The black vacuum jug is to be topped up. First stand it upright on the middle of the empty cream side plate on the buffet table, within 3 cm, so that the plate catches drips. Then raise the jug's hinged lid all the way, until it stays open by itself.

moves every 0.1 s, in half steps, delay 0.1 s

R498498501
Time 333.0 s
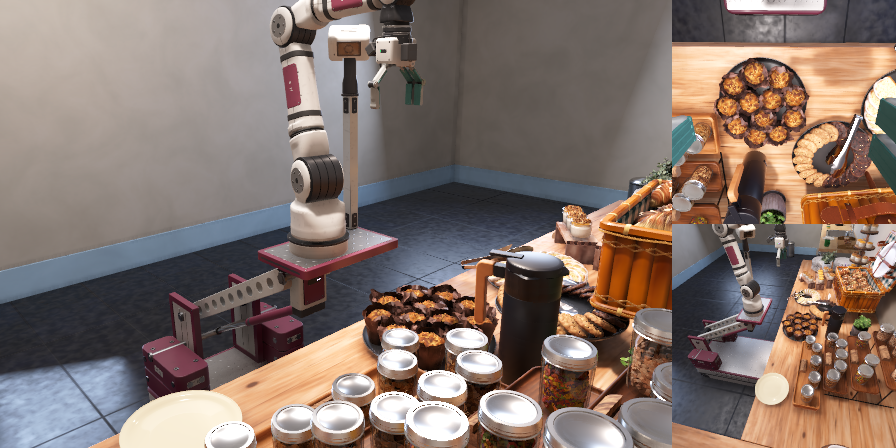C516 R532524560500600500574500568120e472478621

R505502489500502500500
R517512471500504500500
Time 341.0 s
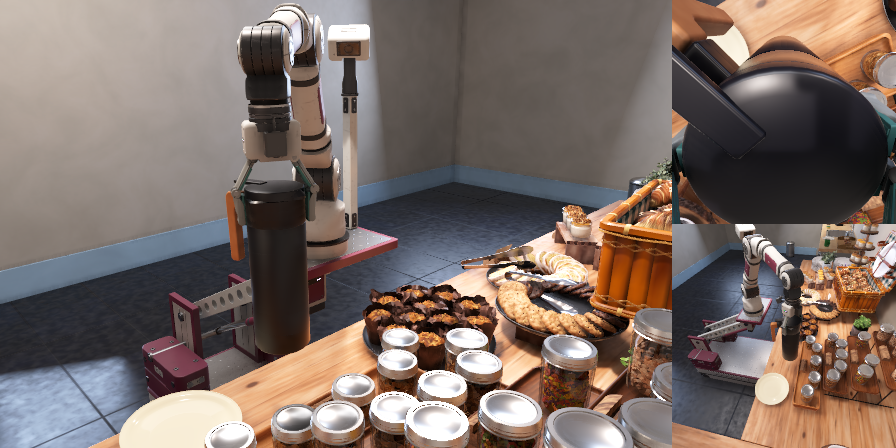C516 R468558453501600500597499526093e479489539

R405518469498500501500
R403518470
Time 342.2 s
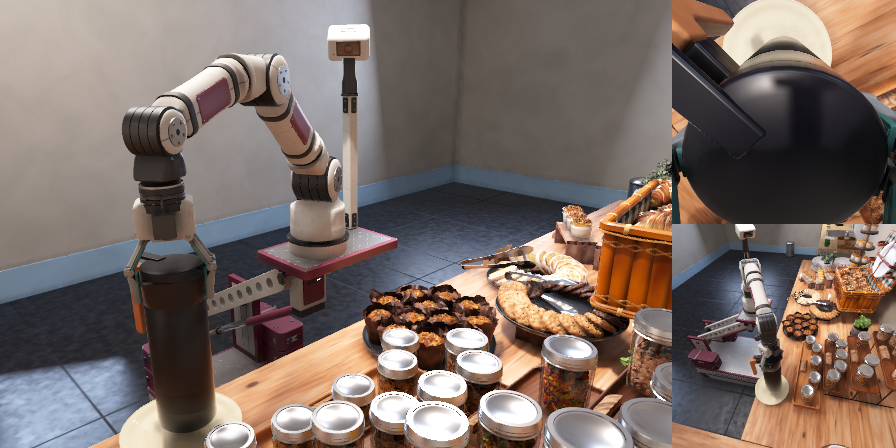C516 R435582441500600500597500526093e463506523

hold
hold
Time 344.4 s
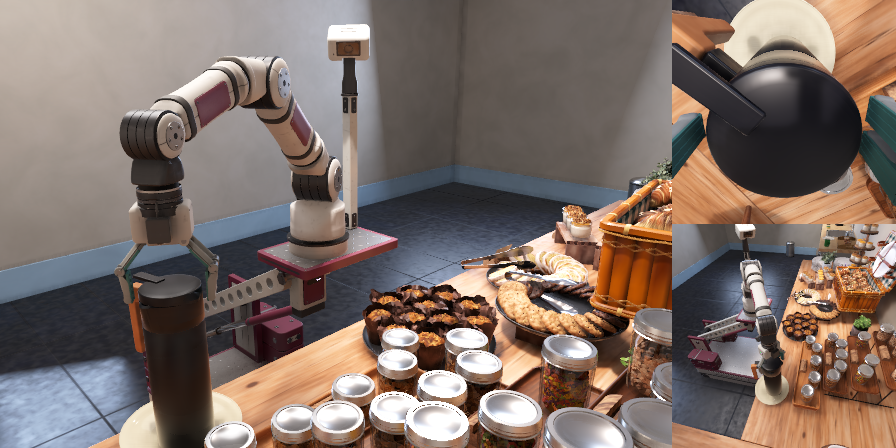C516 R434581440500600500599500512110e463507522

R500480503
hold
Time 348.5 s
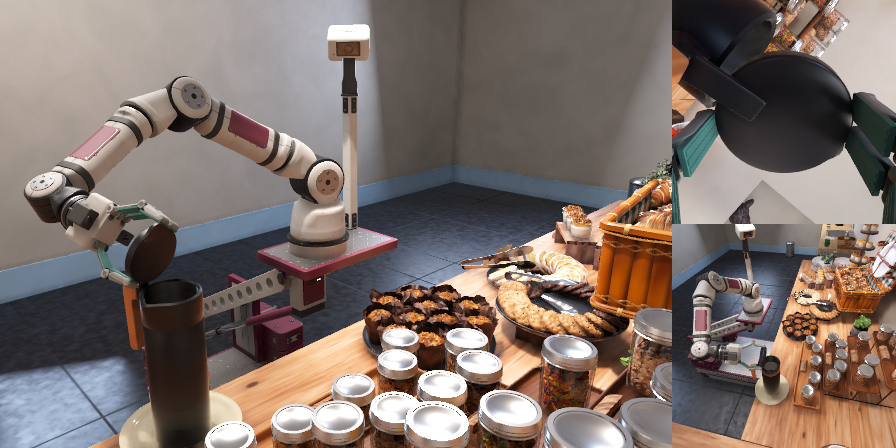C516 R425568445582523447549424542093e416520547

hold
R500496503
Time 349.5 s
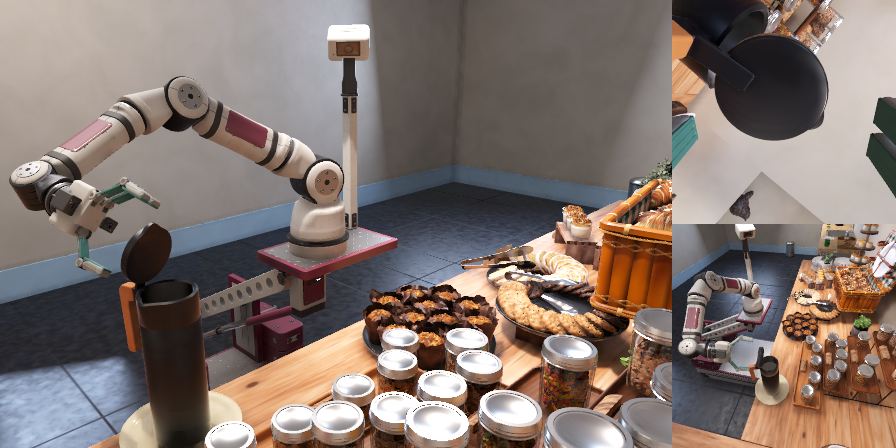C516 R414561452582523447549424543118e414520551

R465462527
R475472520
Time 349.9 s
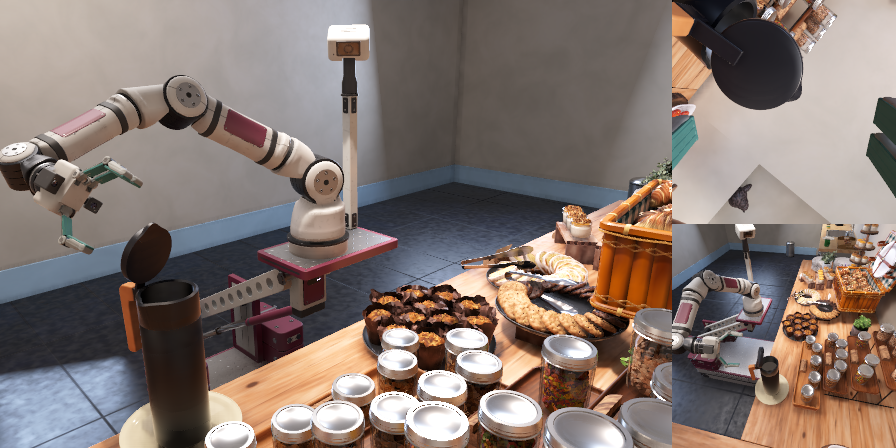C516 R408556456582523447549424542118e413519553

hold
hold
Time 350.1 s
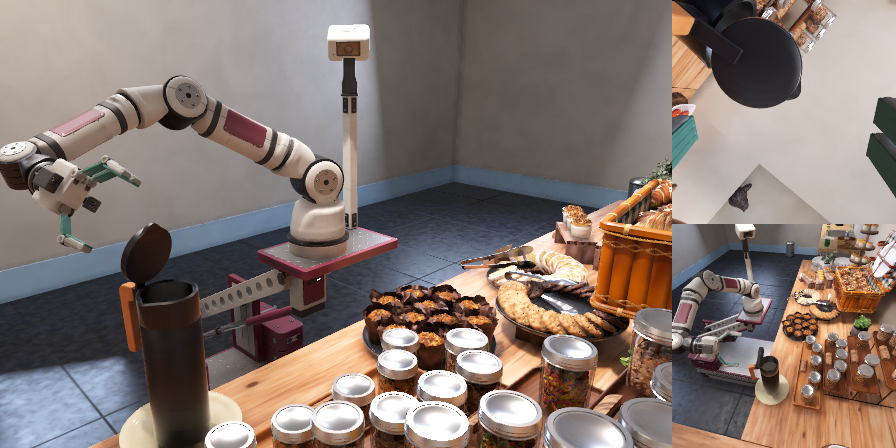C516 R408556456582522447548424543118e413519553

hold
hold
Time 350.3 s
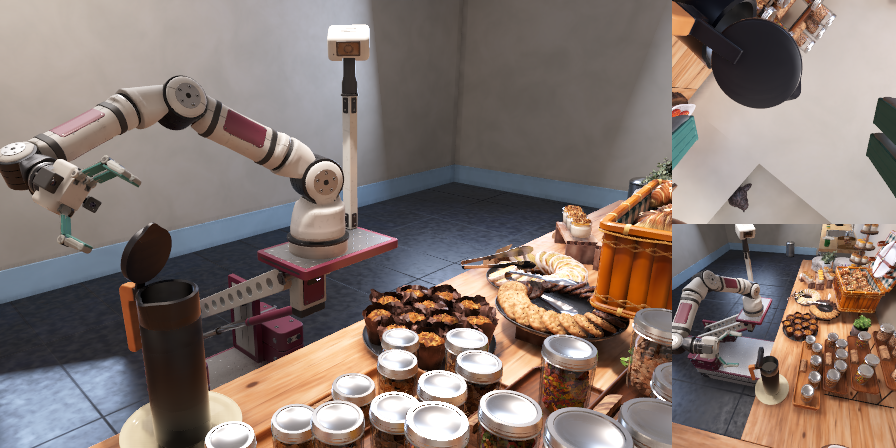C516 R408556456582522447548424543118e413519553

hold
hold
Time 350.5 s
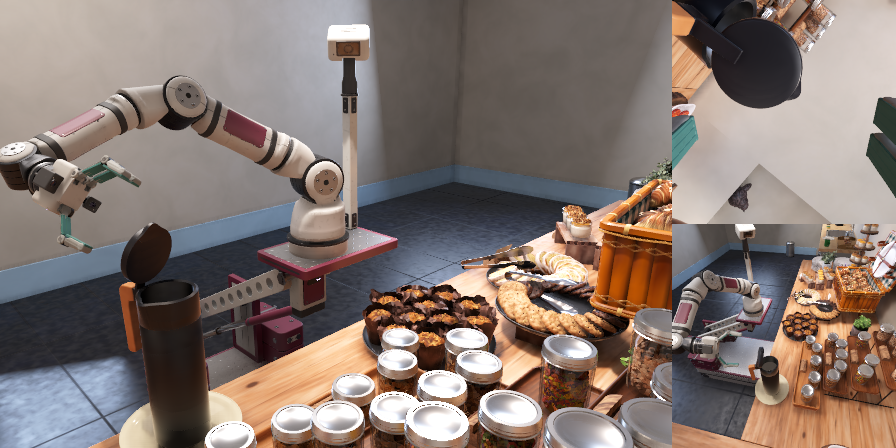C516 R408556456582522447548424543118e413519553

hold
hold
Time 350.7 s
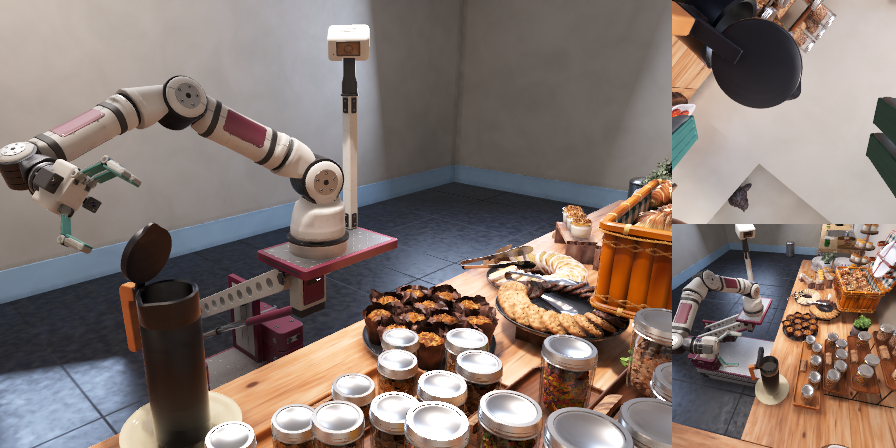C516 R408556456582522447548424543118e413519553

hold
hold
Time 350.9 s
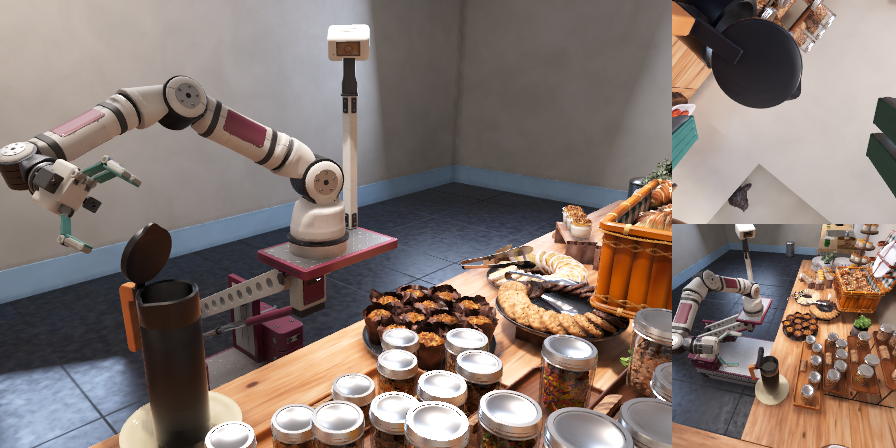C516 R408556456582522447548424543118e413519553

hold
hold
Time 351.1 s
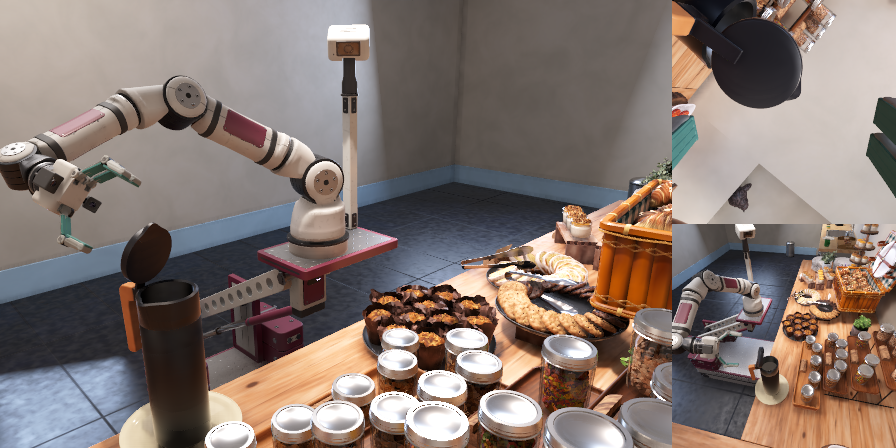C516 R408556456582522447548424543118e413519553

hold
hold
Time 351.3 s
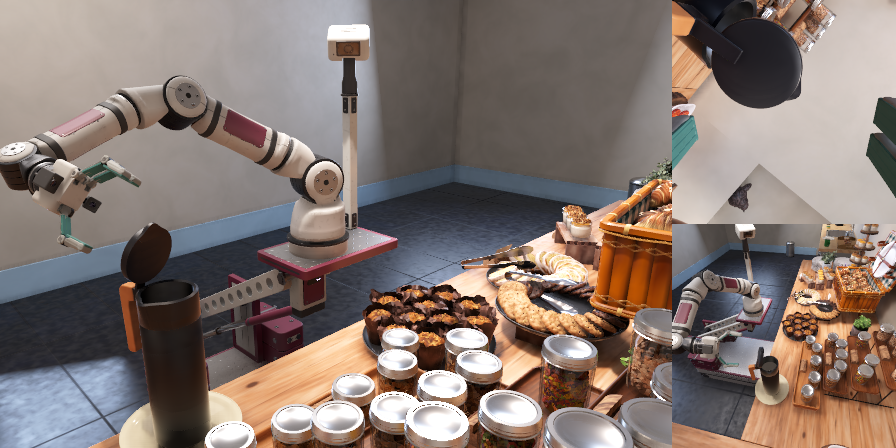C516 R408556456582522447548424543118e413519553

done
